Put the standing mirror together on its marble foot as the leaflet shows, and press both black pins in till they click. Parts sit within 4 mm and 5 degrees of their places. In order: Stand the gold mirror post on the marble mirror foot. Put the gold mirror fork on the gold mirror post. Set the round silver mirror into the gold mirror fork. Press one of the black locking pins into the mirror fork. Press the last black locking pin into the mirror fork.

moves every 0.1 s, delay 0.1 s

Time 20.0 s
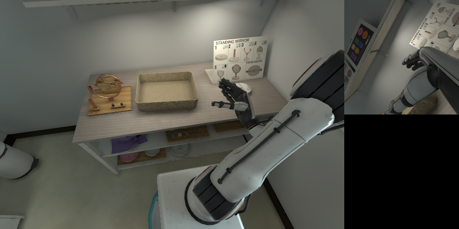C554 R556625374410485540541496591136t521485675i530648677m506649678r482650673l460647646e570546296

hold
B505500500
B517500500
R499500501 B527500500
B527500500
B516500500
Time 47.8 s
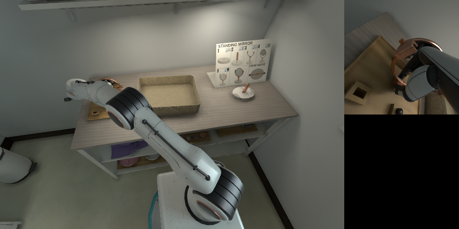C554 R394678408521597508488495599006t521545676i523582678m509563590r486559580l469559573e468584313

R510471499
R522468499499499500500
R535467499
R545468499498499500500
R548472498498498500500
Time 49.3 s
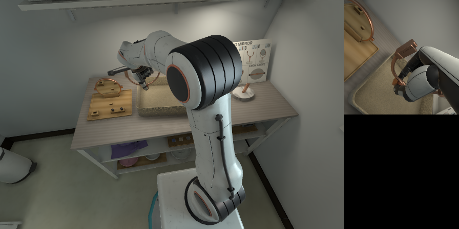C554 R461643409520598501477504597006t521545676i523582678m509564589r486560580l469559572e511541298

R554494507497500499500
R554495508498499499500
R554497509498499500500
R554498509498500500500
R554500509
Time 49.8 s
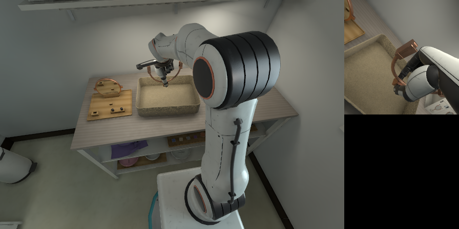C554 R488641413520598497475508596006t521545676i523582678m509564589r486560580l469559572e522538295

R554501510499501499500
R554501510
R552501510
R554502510500501499500t503518495r500501499
R553502510500502499500
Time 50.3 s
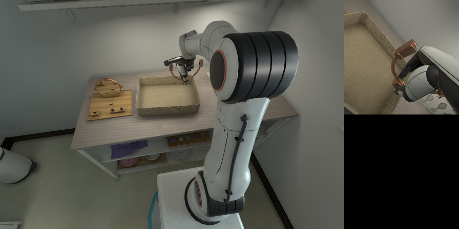C554 R520643420521598495476510596006t521545676i523582678m509564589r486560580l469559572e529538297

R555501510501502499500
R554500509502501499500
R553500507502501499500
R553500507502502499500
R554499507503502499500
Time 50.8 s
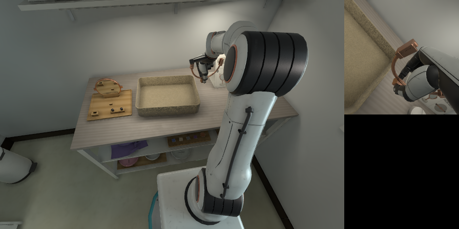C554 R549644425521598495479509597006t522545676i523582678m509564589r486561579l469559572e536540302

R554498506503501499500
R554497506503501499500
R554497506503502499500
R553498505503501499500
R554497504504501499500
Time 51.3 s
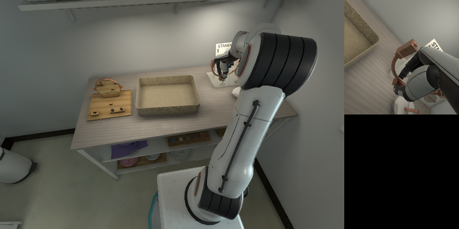C554 R579643429522598499481505598006t522545676i523582678m509564589r486561579l469559572e545543307

R554498504504501499500
R554498504504501499500
R552500504504501499500
R552501504503501499500
R550504503503501499500
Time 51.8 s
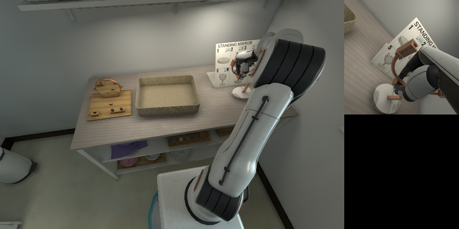C554 R609643433523597504482500598006t522545676i523582678m509564589r486561579l469559572e556549312

R544509502
R533514501502501499500
R516517500
R504513500
R499506499501500499500
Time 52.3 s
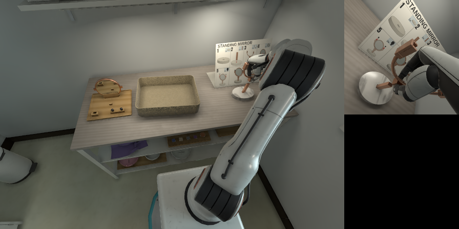C554 R626650434523597506483498599006t522545676i523582678m509564589r486561579l469559572e567558317

hold
hold
R499499499
hold
hold
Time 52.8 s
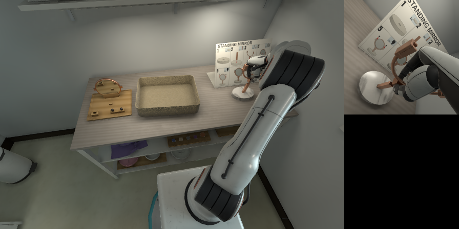C554 R627651434523597506483497599006t522545676i523582678m509564589r486561579l469559572e567558318

hold
Rt501518495i502484495
R497498498
hold
R498498499
hold
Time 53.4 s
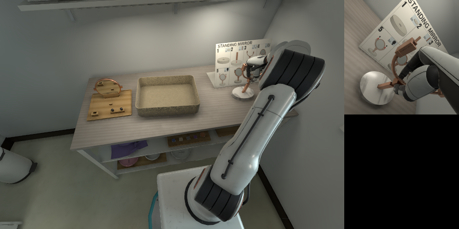C554 R626651434523597506483497599006t522546676i522583679m509564589r486561579l469559572e567557317

hold
R498501497501499500500
R498503496502498500500
R498503495503498500500
R497503495
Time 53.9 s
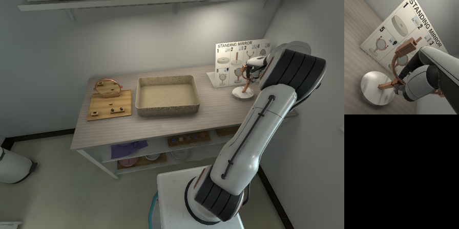C554 R625653433523597509481496598006t522546676i522583679m509564589r486561579l469559572e567557317

hold
R499501498
hold
hold
R499498499
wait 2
R499498499501500500500
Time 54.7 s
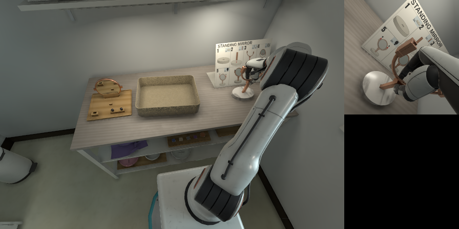C554 R625654433523597510481495598006t522546676i522583679m509564589r486561579l469559572e567557316

R499499499
R500501499
R500503499
R499503498
R499503498
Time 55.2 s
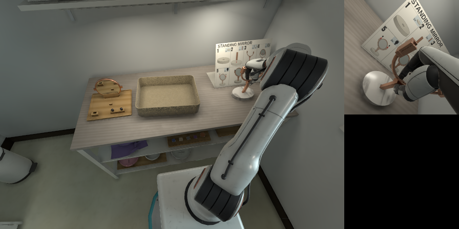C554 R625655433523597510481494598006t522546676i522583679m509564589r486561579l469559572e567557316

R499503499
R499504499
R499504499
R499503499
R499503499
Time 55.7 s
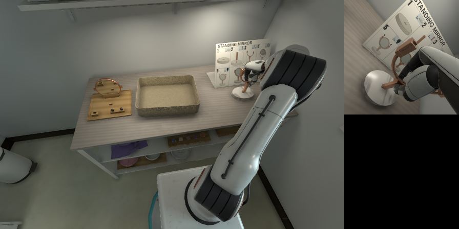C554 R625658433523597510481494598006t522546676i522583679m509564589r486561579l469559572e567558317

R499503499
R500503499
R500503498
R499503498
R499498499
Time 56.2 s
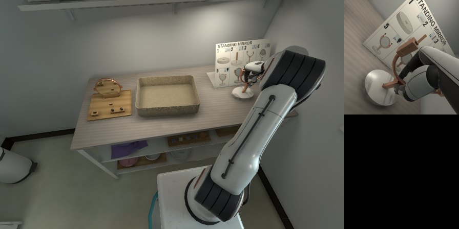C554 R625659433523597511481494598006t521546676i522583679m509564589r486561579l469559572e568558318

hold
hold
hold
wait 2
Rt501509498i502490497
Rt500501500i500499500
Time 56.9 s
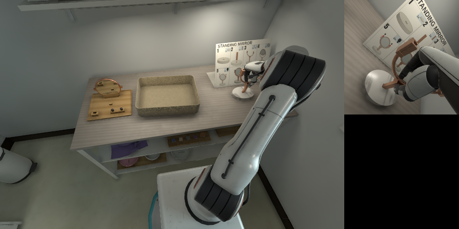C554 R625659433523597510481494598006t521546676i522583679m509564589r486561579l469559572e568558317

R499498499t500499500i500501500
R499496499t500499500i499502500
R499488499t500498500
R500478499t500498500i499502500
R500469499t500493499i499509499m500500503r500499502l500499502
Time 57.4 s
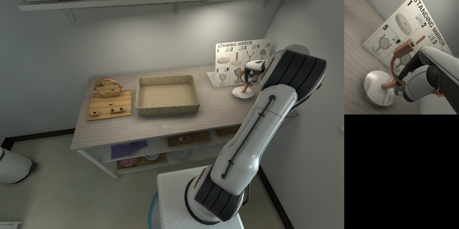C554 R625658433523597510481494598010t521544677i522585679m509564589r486561579l469559572e567557317

R498464498t500489500i499513499m500498510r500497509l501497507
R493456499t500493500m500499507r500499507l501498505
R486450499499500500500t500498500i500505500m499497507r500499504l501498508
R475451498m499498506r500500503
R465455498498500500500l501499505
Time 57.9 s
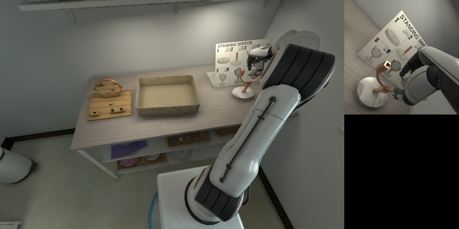C554 R621634433523597510481494598024t521534676i521598678m509561599r486559587l469556581e563552312

R456465497m500500503r500500503
R451473498498500499500m500501503r500500503
R448480497497500499500l500500501
R444484498r500499502
R445490498498500500500m500501501r500499502
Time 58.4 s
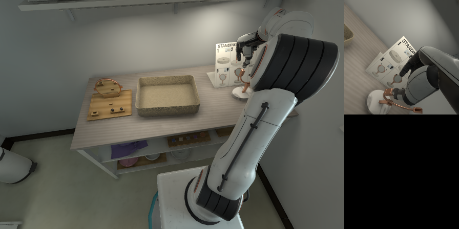C554 R596619431524597508482497598024t521535676i522599678m509561604r486558592l470555584e550543304

R443493498497500500500m500501501
R443495499
R444496499498500500500
R445496500498500501500
R445497500497500501500
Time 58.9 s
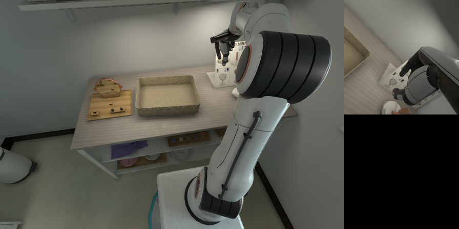C554 R569616431525597505482500598024t521535676i522599678m509561605r486557593l469555585e540539298

R444497501
R444497502498501500500
R444497502498501501500
R449497503
R468498501499500501500
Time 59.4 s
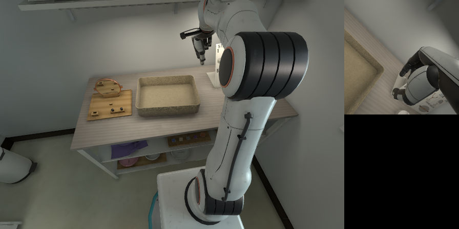C554 R535615432524597500484504599024t521535676i522599678m509561605r486557593l469555585e533539298

R489499500
hold
R502499499
hold
hold
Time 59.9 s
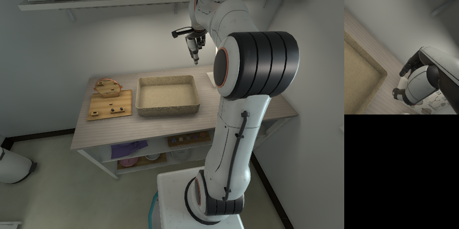C554 R530614433524597500483504599024t521535676i522599678m509561605r486557593l470555585e531539299

R502500499
hold
R502500499
R501499499
hold
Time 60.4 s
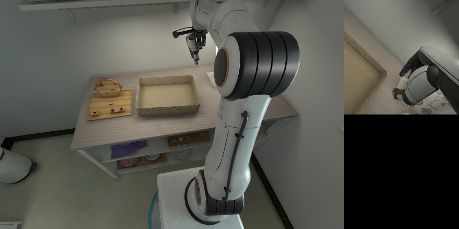C554 R531615433523597500483504599024t521535676i522599678m509561605r486557593l470555585e531539299

hold
R477498501
R454497503499501501500
R443496504
R444496504
R444497503500500501500
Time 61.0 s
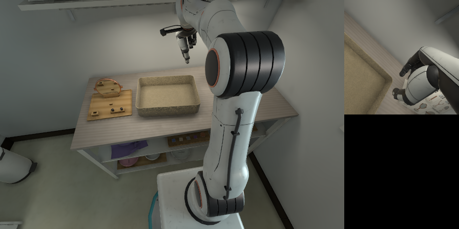C554 R515614434523597499484505599024t521535676i522599678m509561605r486557593l470555585e527540302

R445498503500501502500
R446499503501501502500
R445500502501500503500
R446500500501500503500
R447501500502501502500
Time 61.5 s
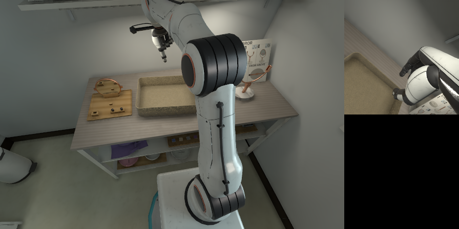C554 R484613436520598499486504599024t521535676i522599678m509561605r486557593l470555585e517545309

R446502499502501502500
R447503497502500503500
R447504496503500503500
R448506495503500503500
R446507494503500503500
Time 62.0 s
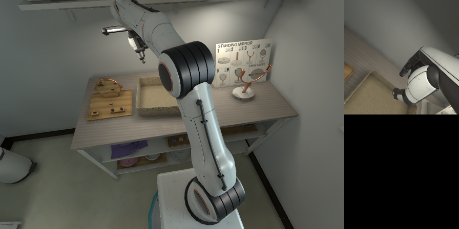C554 R454615436516599502487501599024t521535676i522599678m509561605r486557593l470555585e505552314

R448507494503500503500
R448508493503500503500
R447510492503500503500
R448512491504500503500
R450513491504500503500
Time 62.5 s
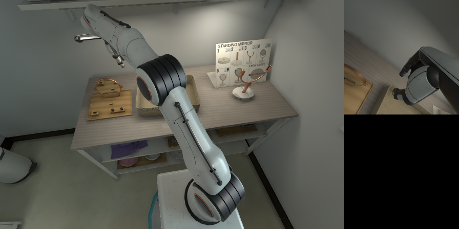C554 R427619433512599506487496599024t521535676i522599678m509561605r486557593l470555585e491562317

R450514490503500503500
R451517490502500502500
R458521491502500502500
R465525493502500502500
R480523496
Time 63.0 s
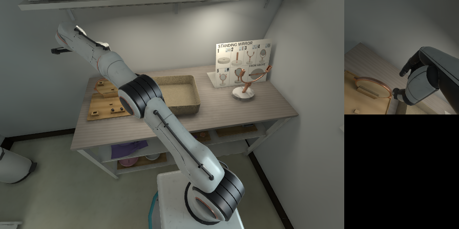C554 R399627428508599510488491599024t521535676i522599678m509561605r486557593l470555585e476579319

R493520498
R501509499
hold
hold
hold
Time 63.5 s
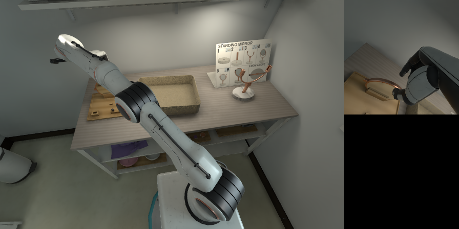C554 R391637427507599512488489599024t521535676i522599678m509561605r486557593l470555585e473584319

hold
hold
R502499500
hold
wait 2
R502504499
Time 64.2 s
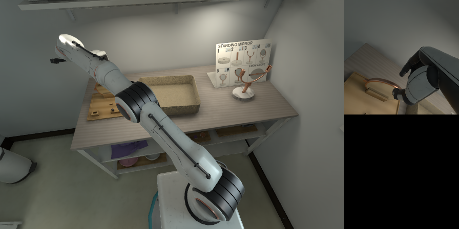C554 R391637427507599512488489599024t521535676i522599678m509561605r486557593l470555585e473584319

R503511500t501502500i500497500
R503514500t501504500i500495500
R502513499501501500500t500504500
R502512499t500503500i500495500
R501511499500500500500t500503500i500495500
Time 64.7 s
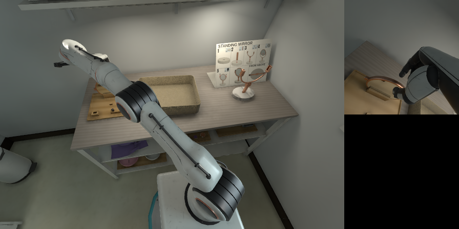C554 R391642428507599512489489599019t522538676i522596678m509561605r486557593l470555585e473583319

R501505499t500503500i500495500
Rt500503500i500495500
Rt500503500i500495500
Rt499503500i500494500
Rt499504500i500494500
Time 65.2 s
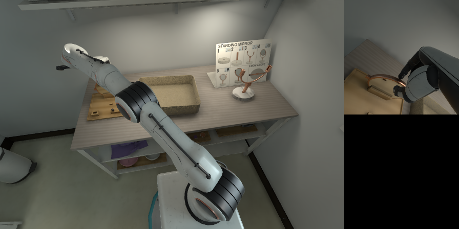C554 R391646428507599512489489599011t522543676i522587678m509562605r486557593l470555585e473583319

Rt500504500i501494500
Rt500504500i501494500
Rt500504500i501494500
R502499499t500504500i500494500
Rt501504499i501495498
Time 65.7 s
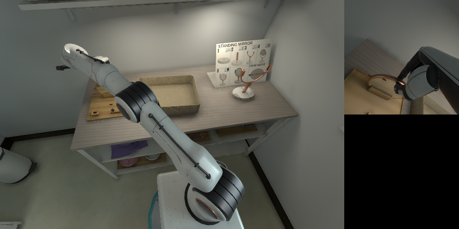C554 R391646428507599512489489599001t521548677i523579679m509562605r486557593l470555585e473583319

Rt501512496i502487494m500500496r500500497l501501497
Rt502520493i504480491m500499495r500500496l501501496
Rt502521493i504478491m500500495r500500496
Rt502521493m500500495r500500496l501501496
Rm500500496r499500496
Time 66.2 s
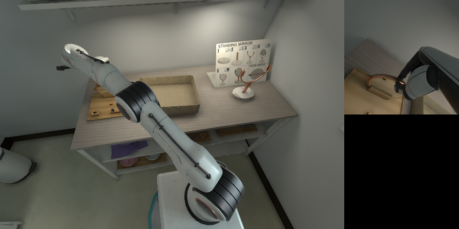C554 R392647427507599512489489599000t522550676i524577678m509561600r486557589l470556581e473583319

Rm500500496r499501496l501501497
Rm500500496r500501496l500501497
R500497499m500500496r500501496l500501497
Rm500500496r500501496l500501497
hold
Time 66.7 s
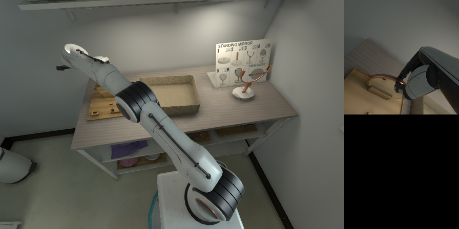C554 R392647427507599512489489599000t522550676i523577678m509562594r486558584l470558576e473584319

Rm500501497r499502498l500501498
hold
R502493499m500502498r499502498
R501484499
R501476499
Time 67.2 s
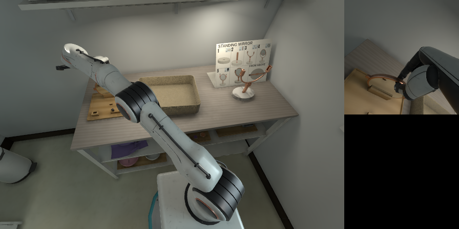C554 R391646427507599512489489599000t522550676i524577678m509563589r485560580l469559573e473583319

R501473499
R507472499
R517471499
R530469500499500500500
R543471500499499499500
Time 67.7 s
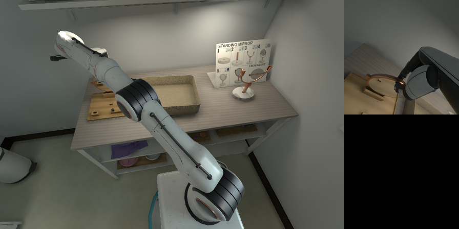C554 R393634427507599512489489599000t522550676i524577678m509564589r485561579l469559572e475579318

R550475500498499499500
R552477499
R554478499497500499500
R554479499497499499500
R554481500497499498500
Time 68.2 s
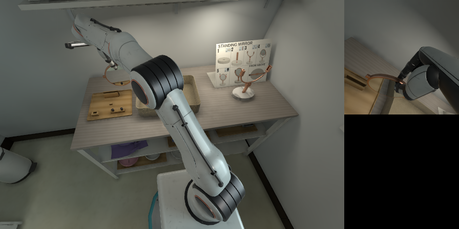C554 R420620428508599510487491599000t521550676i524577678m509564589r485561579l469559572e492557312

R555481500497500498500
R554482500497500499500
R555482500497500499500
R554483500497500499500
R555484500497501498500
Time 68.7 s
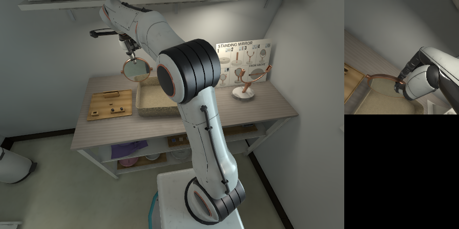C554 R446612428510599506486496599000t521550676i524577678m509564589r485561579l469559572e508546306

R555484500
R553484500498501499500
R554484500497501499500
R555485500
R555486500498501500500
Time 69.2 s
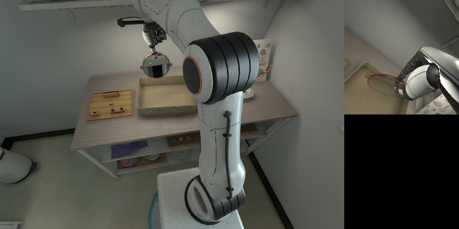C554 R479604428512599501487500599000t521550676i524577678m509564589r485561579l469559572e519540300

R554486500
R555486501499502499500
R555487500499502499500
R543490500
R522494499
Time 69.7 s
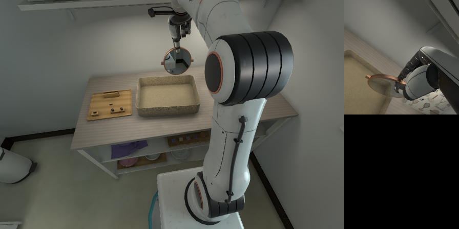C554 R508597428512599499489503599000t521550676i524577678m509564589r485561579l469559572e528538296

hold
hold
hold
hold
hold
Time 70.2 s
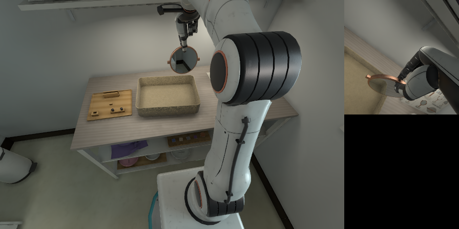C554 R514596428512599498490503599000t521550676i524577678m509564589r485561579l469559572e529538296

R500499499
hold
R500499499
R500499499
hold
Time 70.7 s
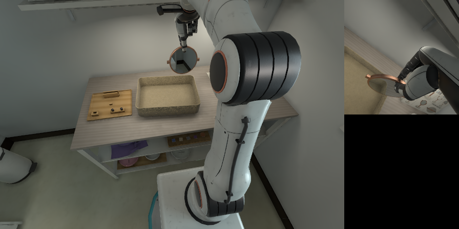C554 R514596428512599498490503599000t521550676i524577678m509564589r485561579l469559572e529538296

R504498499
R524494499499501501500
R545490500
R557488501
R557488501
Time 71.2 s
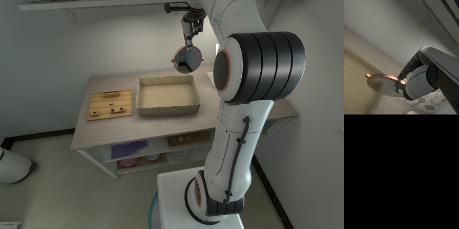C554 R523595429512599497491504599000t521550676i524577678m509564589r485561579l469559572e531538296

R556489500501501500500
R556490500501501500500
R556490500501500500500
R555491501
R555491501501499500500
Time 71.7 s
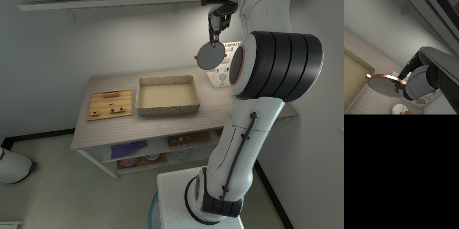C554 R551590429511599498491503600000t521550676i524577678m509564589r485561579l469559572e538539298

R555492501
R556492500501499500500
R554494500501499500500
R555496501502499499500
R555498501502498499500
